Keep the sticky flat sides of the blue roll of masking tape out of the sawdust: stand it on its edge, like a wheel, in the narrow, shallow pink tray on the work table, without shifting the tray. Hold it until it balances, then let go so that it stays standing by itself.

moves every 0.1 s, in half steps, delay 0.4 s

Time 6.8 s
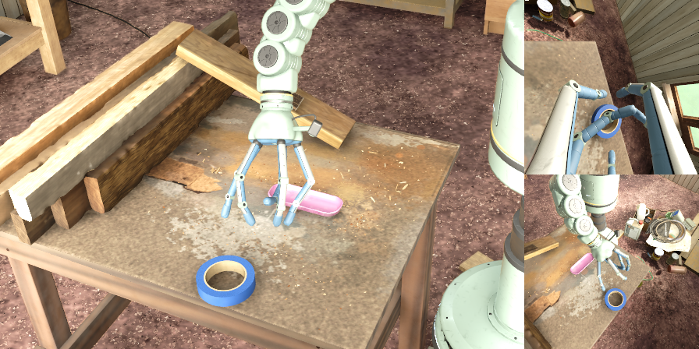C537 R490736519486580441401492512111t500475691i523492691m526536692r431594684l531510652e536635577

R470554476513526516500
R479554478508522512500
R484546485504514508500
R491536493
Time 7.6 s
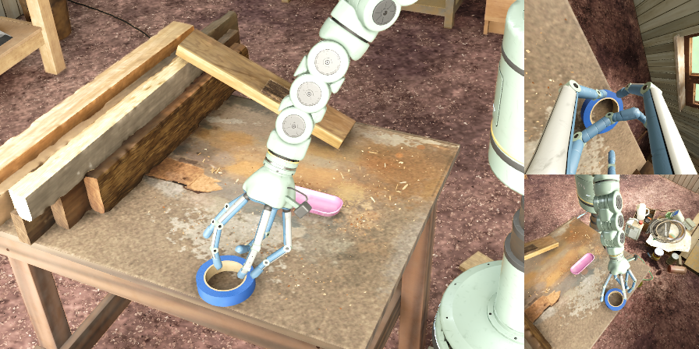C537 R477755512460585466411472536111t500475691i523492691m526536692r431594684l533511644e539647554

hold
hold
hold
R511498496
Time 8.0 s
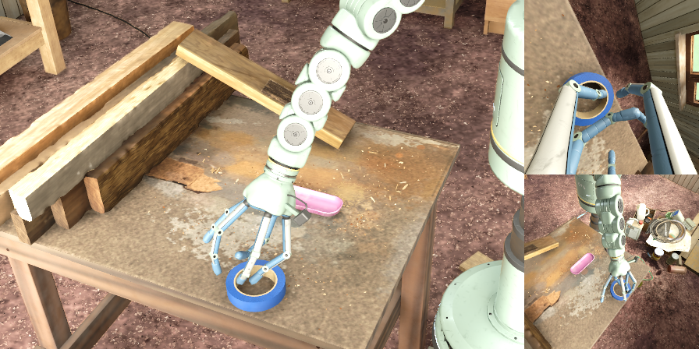C537 R476757512459585467412472537111t500475691i523492691m526536692r431594684l533511644e539650552

R526496490
R544492486500502500500
R555494485
R557498486500504500500
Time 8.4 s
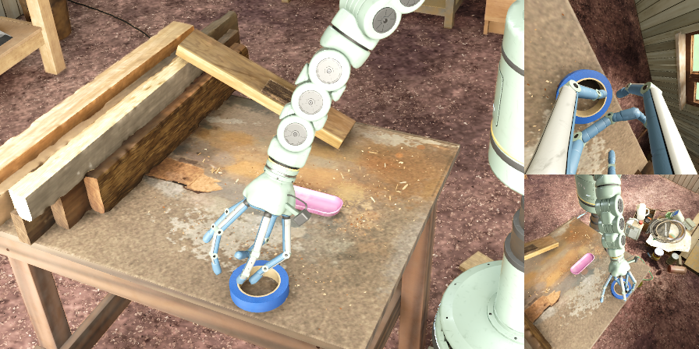C537 R477757511459585467412471537111t500475691i523492691m526536692r431594684l533511644e539650552

R547500486500504500500
R536506487
R522510492500502497500
R510508497
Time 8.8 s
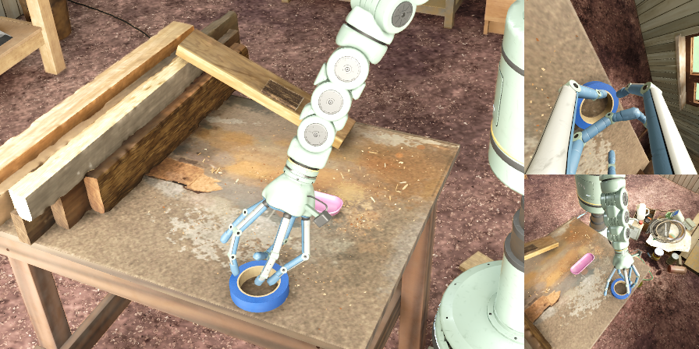C537 R487756508457585468413471539111t500475691i523492691m526536692r431594684l533511644e547646549

R501504498500502500500
R500502500
hold
hold
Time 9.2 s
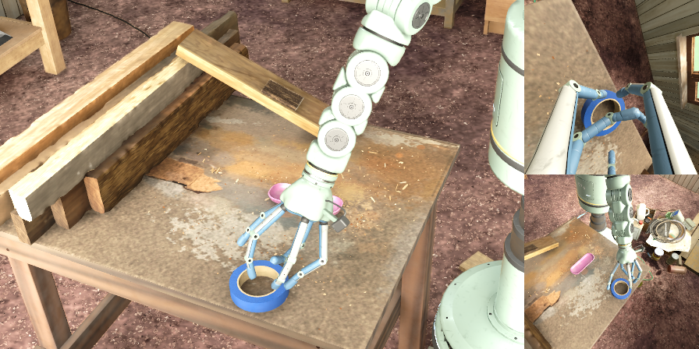C537 R493757506458585469413472540111t500475691i523492691m526536692r431594684l533511644e550647547

R496510499
R491522498
R491532495
R488532496
